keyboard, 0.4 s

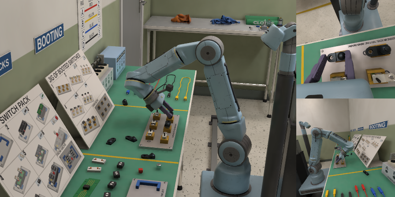R 102 682 1605, 73 68 -10, -15 1 -99, 48. Base. Camera 730, 1 36 93, 100 -2 0

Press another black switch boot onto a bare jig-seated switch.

> z13
